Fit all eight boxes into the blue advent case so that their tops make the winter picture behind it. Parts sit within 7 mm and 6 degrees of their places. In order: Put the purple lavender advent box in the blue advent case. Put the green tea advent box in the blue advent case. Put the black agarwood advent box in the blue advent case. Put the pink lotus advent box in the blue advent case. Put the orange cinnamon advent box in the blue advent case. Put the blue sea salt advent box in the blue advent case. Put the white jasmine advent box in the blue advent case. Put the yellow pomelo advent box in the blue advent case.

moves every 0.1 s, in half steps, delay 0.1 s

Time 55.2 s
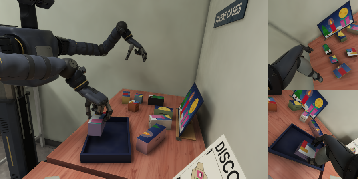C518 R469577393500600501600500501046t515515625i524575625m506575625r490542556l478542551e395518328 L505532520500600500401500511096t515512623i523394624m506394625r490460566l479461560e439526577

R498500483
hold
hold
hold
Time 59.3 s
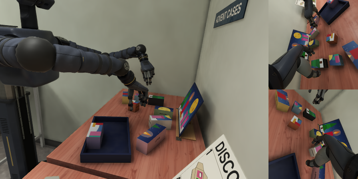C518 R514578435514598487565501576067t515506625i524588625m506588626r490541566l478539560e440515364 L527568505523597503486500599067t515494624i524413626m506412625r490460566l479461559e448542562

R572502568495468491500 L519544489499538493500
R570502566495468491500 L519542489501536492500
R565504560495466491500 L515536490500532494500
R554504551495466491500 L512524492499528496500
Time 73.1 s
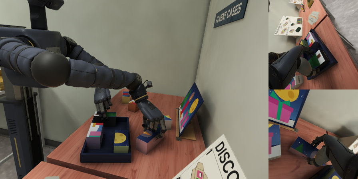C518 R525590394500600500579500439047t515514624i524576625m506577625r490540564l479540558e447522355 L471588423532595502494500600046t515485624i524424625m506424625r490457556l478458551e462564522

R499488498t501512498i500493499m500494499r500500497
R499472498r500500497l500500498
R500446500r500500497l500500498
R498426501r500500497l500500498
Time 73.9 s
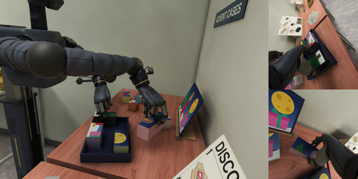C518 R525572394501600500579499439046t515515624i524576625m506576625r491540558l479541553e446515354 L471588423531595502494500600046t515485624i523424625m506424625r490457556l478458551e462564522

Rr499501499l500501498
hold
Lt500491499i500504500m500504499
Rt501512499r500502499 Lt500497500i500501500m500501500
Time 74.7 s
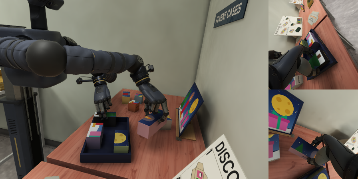C518 R525572394500600500579500439046t515515624i524576625m506576625r490543556l478542551e446515354 L471587423531595502494500600050t515487625i523422625m506422625r490457556l478458551e463564522

L501454502500498500500t500508500i500491500m500491500r500502504l500501504
L509458513501488504500t500506500r500501504l500501503
R496498501500498500500e500494500 L519472526501478507500r500502507l501502505
R487492509500488500500e492492491 L531486542499470508500m501498500l500500503
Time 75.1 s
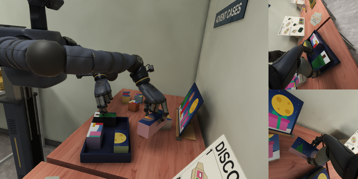C518 R525572394500600500579500439046t515515624i524576625m506576625r490543556l478542551e446515354 L472579425529596504488500599066t515494625i523413625m506413625r490458559l478460554e465560522

R475488517500478500500e483492480 L541492554498468510500r499500503l500500503
R459488522500470500500e474490473 L546496563496466511500r500500502l500500502
R445492529500468500500 L549498569496466511500r500500502
R438494535500468500500 L551500572495466510500l500500501
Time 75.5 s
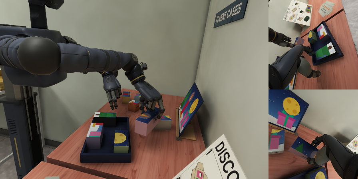C518 R518570398500600500589500455046t515515624i524576625m506576625r490543556l478542551e441513348 L481578438520598508463500593068t515495625i523412625m507412625r490459564l478460557e463561532

R435494538500466500500 L553500571495466510500r500500501l500500501
R430498539500466500500 L551504572495468510500
R432500538500468500500 L551506572495468510500
R439502534500468500500e477496483 L554508572494466508500l501500501
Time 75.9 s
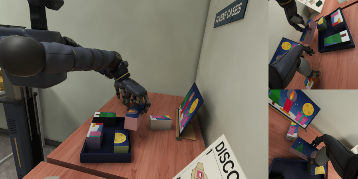C518 R503570406501600499598499478046t515515624i524576625m506576625r490543556l478542551e435514342 L492578454510599508441500581068t515495625i523412625m507412625r490459566l478460559e459562543

R450504527500468500500 L553510571492466507500
R463504521501470502500 L546512563492466507500l501501501
R476502515501476502500 L539514554492468507500
R488500508500486500500 L528512539494472505500e486500523
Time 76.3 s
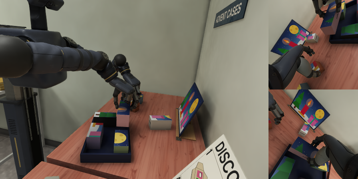C518 R493571412501600500600499502046t515515624i524576625m506576625r490543556l478542551e430514339 L503580468503600503422500563068t515495625i523412625m507412625r490460566l479461560e455563552

L518508527495476504500
L508504512497486503500
hold
hold
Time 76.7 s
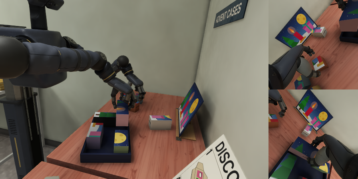C518 R493571412501600500600499506046t515515624i524576625m506576625r490543556l478542551e430514339 L506582473500600500414500551068t515495625i523412625m507412625r490460566l479461560e454563554

hold
hold
R499504498 L498514501t500497500i500504500m500504500
R499512498500500503500 L498526501t500496500i500505500m500505500
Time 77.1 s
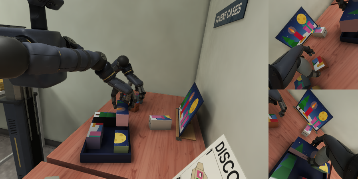C518 R493571412501600500600499505046t515515624i524576625m506576625r490543556l478542551e430514339 L506582473500600500414500551068t515495625i523412625m507412625r490460566l479461560e453563554

R499520498 L500532500i500505500m500505500
R499524498 L500530500t500496500i500505500m500505500
R496524495 L500522500t500496500i500505500m500505500
R493520492 L498510501t500496500i500505500m500505500
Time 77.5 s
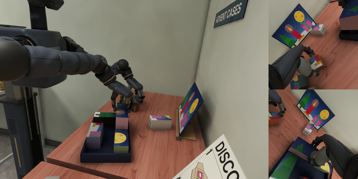C518 R492576412500600500600500505046t515515624i524576625m506576625r490543556l478542551e430516339 L506589473500600500414500551056t515490625i523419625m507419625r490460566l479461560e451566554

R496516495 L498504501t500496500i500505500m500505500
R497514500 Lt500496500i500499500m500500499
R498516501 Lt500496500i500499500m500499500
R498518501 Lt500498500i500502500m500502500
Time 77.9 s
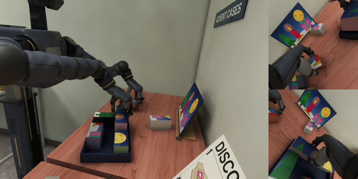C518 R492580411500600500600500505046t516515625i524576625m506576625r490543556l478542551e430518338 L506590473500600500414500551050t515486625i524422625m507422625r490460566l479461560e451566554

R499524498 Lt501494499i500505499m500505499r500500499l500499498
R499528498 Lt501490498i500507499m500507498r500500497l500500497
R498524501 Lt501489499m500506499
R497518500500500500500 L500496500t500488499i499506500m500506500r500500497l501500497
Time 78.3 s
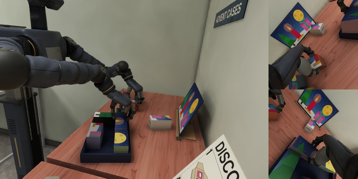C518 R492585411500600500600500505045t515515624i524575625m506576625r490543556l478542551e430521339 L506590473500600500414500551047t515485624i524424625m507423625r490460564l479461558e451566554

R497516500e504502505 L500488500r500500497
R498518501e504498502 L502474499m499506499l501499498
Rt503511499e504502502 L503450500r500500497l500500498
L503430500
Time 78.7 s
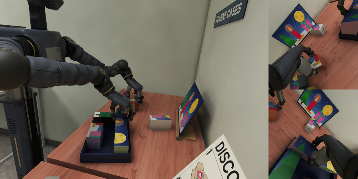C518 R492585411501600500600499505045t515515624i524575625m506576625r490543556l478542551e430520339 L506586473500600500414500551046t515484624i523424626m506424626r490460561l479460555e453564554

L502430499i500506499r500499497l500500498
L502442499e519468491
L502470499
L503492500m500506498r499499499l500499499
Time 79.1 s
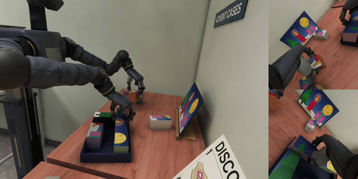C518 R492585411501600500600499505045t515515624i524575625m506576625r490543556l478542551e430520339 L506572473500600500414500551046t515485624i524424626m506424626r491459558l479460552e457559552

hold
L503500500
Lr500499499l500499499
hold
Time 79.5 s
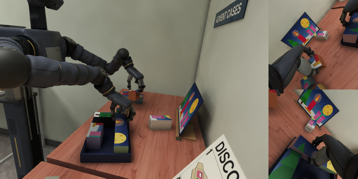C518 R492585411501600500600499505045t515515624i524575625m506575625r490543556l478542551e430520339 L506572473500600500414500551046t515485625i524424625m506424625r490458556l478459551e457559552

hold
L504500499
hold
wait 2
R496502501496500501500
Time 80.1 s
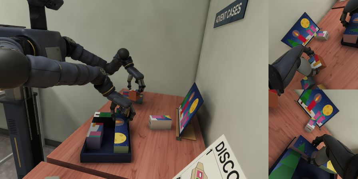C518 R492585411501600500600499505045t515515624i524575625m506575625r490543556l478542551e430520339 L506572473500600500414500551046t515485625i524424625m506424625r490458556l478458551e457559552

R497490503492500499500
R497482505485500497500
R498472507479502497500
R500472506480502499500
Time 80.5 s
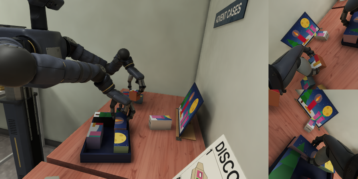C518 R492582411502599489600498505046t517515625i524576625m506576625r490543556l478542551e434517342 L507572473500600500414500551046t515485625i524424625m506424625r490457556l478458551e457559552

R501478504485500497500t500512498
R501488502492500499500
hold
R499498498
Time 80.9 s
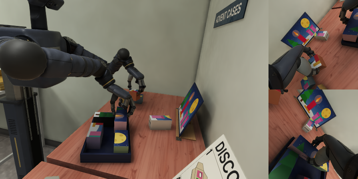C518 R492579411503598482600498505046t517515624i524576625m506576625r490543556l478542551e437515344 L507572473500600500414500551046t515485625i524424625m506424625r490458556l478458551e457559552

hold
hold
R500502500500496500500t499512499
R502504499501492502500 L500500500
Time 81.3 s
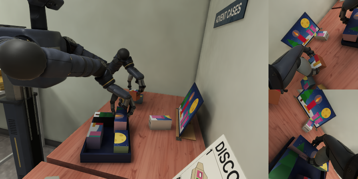C518 R492580411503598482600498506046t517515624i524576625m506576625r490543556l478542551e437516344 L506572473500600500414500551046t515485625i524424625m506424625r490457556l478458551e457559552

R500504497
R499506498
R500512500
R500516500
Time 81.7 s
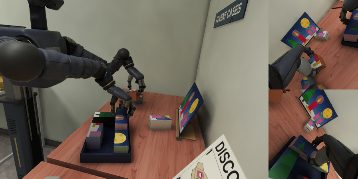C518 R492582411502598483600499508046t516515625i524575625m506576625r490543556l478542551e436517343 L507572473500600500414500551046t515485625i524424625m506424625r490458556l478458551e457559552

R501520502
R501524502
R502522499
R500518497500500500500
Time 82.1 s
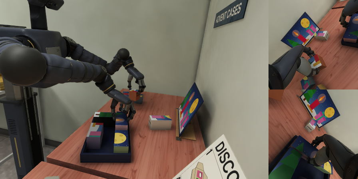C518 R492586411503598483600499508046t517515625i524576625m506575625r490543556l478542551e437519344 L506572473500600500414500551046t515485625i524424625m506424625r490458556l478458551e457559552

R500512497
R499504498
R498500501
hold
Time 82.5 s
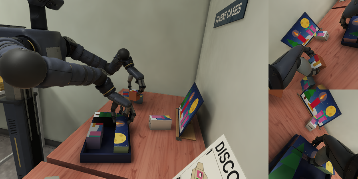C518 R493588411503598483600499508046t516515625i524575625m506576625r490543556l478542551e437520344 L507572473500600500414500551046t515485625i524424625m506424625r490458556l478458551e457559552

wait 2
Rt500506499i500497500m500497499
Rt500499500i500499500m500499500
R499496498t500498500i500501500m500501500
R499488498t500498500i500503500m500503500
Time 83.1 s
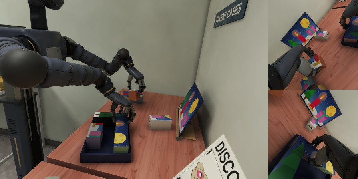C518 R493588411503598483600499508049t516513625i524576625m506577625r490543556l478542551e437520344 L507572473500600500414500551046t515485625i524424625m506424625r490458556l478458551e457559552

R498468501t500497500i500504500m500504500
R501452502500498500500t500493500i500508500m500508500r500499502l500499501
R514452504503488500500i500509500m500509500r500497503l501497503
R529460506507480502500i499507500r500498506l500498504e490476495 L497500497
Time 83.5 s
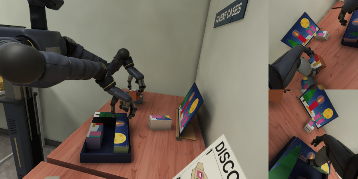C518 R494579412503599484599499512063t516507625i524585625m506585625r490541558l478541552e435516343 L506572473500600500414500551046t515485625i524424625m506424625r490458556l478458551e457559552

R546468510508474503500t499499500r500499504l501499506e498478501 L490496485498496501500
R563470515510470502500l500499505e507484508 L480492467498490501500
R574470518510468502500r500500502 L467492447498484501500
R577472518510468502500r500500502l500500502 L455496433498482501500
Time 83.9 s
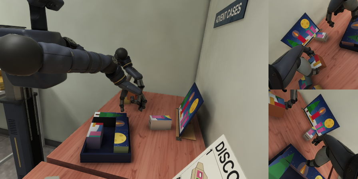C518 R507573415503600491594500533067t515506625i523588625m506588625r490540562l478539558e437513345 L502571466499600499411500545046t515485625i524424625m506424625r490457556l478458551e460560546

R573476517510468502500r500500502 L449494422496478501500
R560482514510470502500r500500502l501500501 L444496414494476502500
R543486510508472503500r500500502 L441498411496476501500e513502405
R529490506507478502500r500500502 L441498411497474503500e519478412
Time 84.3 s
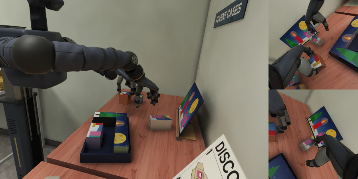C518 R520568419501600499584500554067t515506625i523588625m506588625r490540565l479539559e442513350 L490570447499600495404500529046t515485625i524424625m506424625r490457556l478458551e464562527

R514496504503488500500 L443498412496474501500e527456418
L443500412496476501500e526448417
R498500501500498500500 L443502412494476502500e519444412
L442502415494476502500e511442411
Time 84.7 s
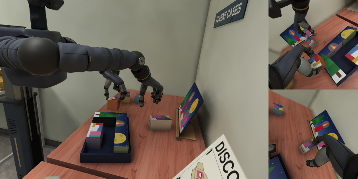C518 R522568419501600500581499559067t515506625i523588625m506588625r490540566l479539559e443514351 L478570427499600491401500510046t515485625i524424625m506424625r490457556l478458551e469551508

R499500498 L449502425496478501500e502448416
L458502436496480501500e496452425
L469502452496486501500e496460446
L480500470497492500500e497470466
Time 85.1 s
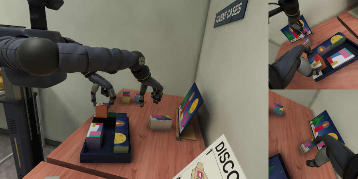C518 R522568419501600500581499559067t515506625i523588625m506588625r490540566l479539559e443514351 L468571413500599489400499495046t515485625i524424625m506424625r490457556l478458551e469541492

L490500488e497484481
L497498497e500494497
Le500498500
hold
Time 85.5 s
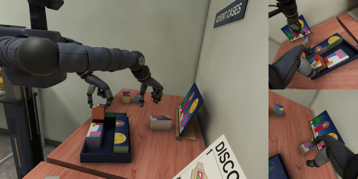C518 R522568419501600500581499559067t515506625i523588625m506588625r490540566l479539559e443514351 L467571411500599488400500494046t515485625i524424625m506424625r490457556l478458551e468538490

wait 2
L498500501
L497500503
L498498501500498500500
hold
